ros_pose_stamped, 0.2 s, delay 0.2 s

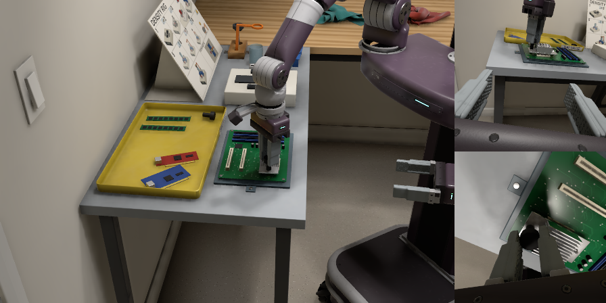R 526 -31 870, 0 0 -100, 8 -100 0, 24. L 316 194 874, 70 -71 -7, -71 -70 -2, 94. Base. Camera 1089 895 1609, -36 -75 -55, -89 46 -3
right_pose: {position: {x: 0.5258, y: -0.0309, z: 0.8699}, orientation: {x: -0.999, y: -0.039, z: -0.001, w: 0.000}}
right_gripper: {position: 0.0241}
left_pose: {position: {x: 0.3158, y: 0.1943, z: 0.8739}, orientation: {x: 0.671, y: -0.290, z: 0.632, w: 0.256}}
left_gripper: {position: 0.0940}
base: {forward: 0.0000, left: 0.0000, turn_left: 0.000}

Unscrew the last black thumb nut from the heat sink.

right_pose: {position: {x: 0.5255, y: -0.0307, z: 0.8719}, orientation: {x: -0.998, y: 0.071, z: -0.001, w: 0.000}}
right_gripper: {position: 0.0391}
left_pose: {position: {x: 0.3155, y: 0.1944, z: 0.8740}, orientation: {x: 0.671, y: -0.291, z: 0.632, w: 0.256}}
